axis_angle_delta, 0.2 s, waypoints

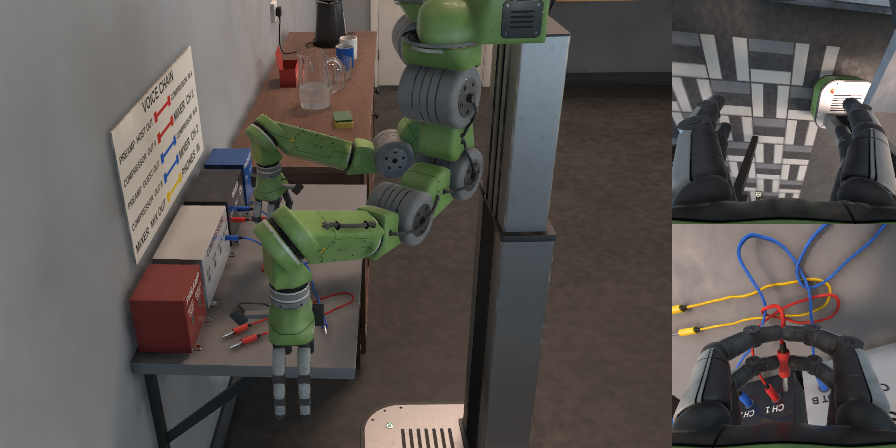R 435 -212 88, -2 -5 -100, 43 90 -5, 0, tips 19 -7 131, 18 5 130, -18 11 129, -18 -12 130. L 332 503 210, 0 0 -100, 0 -100 0, 126, tips 18 74 147, 18 -74 147, -18 -74 147, -18 74 147. Base. Camera 237 1368 962, 2 -87 -48, -100 -1 -3

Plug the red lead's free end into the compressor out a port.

right position: 1.0 5.1 -0.2; rotation: 0.14 -0.02 0.99 15.2; gripper: 0.0; thumb: 0.0 1.8 -1.4; index: 0.0 -2.6 -2.2; middle: 0.0 -2.4 -1.8; ring: 0.0 2.6 -1.9
left rotation: -0.84 0.50 -0.21 0.2
base: 0.0 0.0 0.0
